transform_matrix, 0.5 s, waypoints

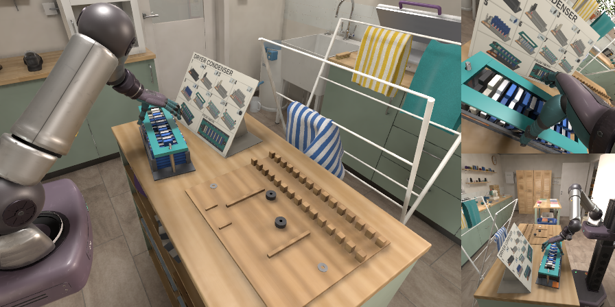R 426 459 125, 4 6 -100, 100 -7 4, 96, tips 15 -24 118, 21 115 120, 4 116 120, -13 114 117, -28 110 98. Base. Camera 257 -480 639, 35 72 -59, 90 -44 0
matrix: 0.065 0.997 0.041 0.426 0.996 -0.067 0.064 0.459 0.067 0.036 -0.997 0.125; gripper: 0.096; thumb: 0.015 -0.024 0.118; index: 0.021 0.115 0.120; middle: 0.004 0.116 0.120; ring: -0.013 0.114 0.117; little: -0.028 0.110 0.098
base: 0.000 0.000 0.000

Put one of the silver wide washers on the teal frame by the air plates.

matrix: 0.065 0.997 0.039 0.427 0.996 -0.067 0.064 0.458 0.066 0.035 -0.997 0.163; thumb: 0.015 -0.025 0.116; index: 0.021 0.118 0.116; middle: 0.004 0.119 0.117; ring: -0.012 0.119 0.115; little: -0.028 0.115 0.094
